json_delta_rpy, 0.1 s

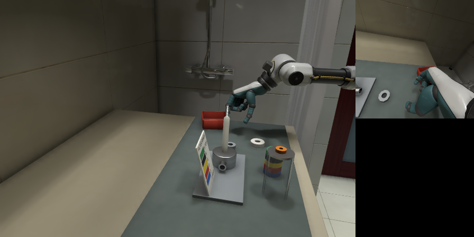R 498 -486 84, 26 32 -91, 78 -62 0, 32, tips 15 15 124, 15 79 125, 6 44 74, -10 40 65, -22 39 59. Base. Camera 718 346 410, -2 -93 -37, -100 2 -1

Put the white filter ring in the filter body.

{"arm": {"position": {"x": -16.7, "y": 9.8, "z": -5.8}, "rotation": {"roll": 0.2, "pitch": 0.1, "yaw": 0.7}}}
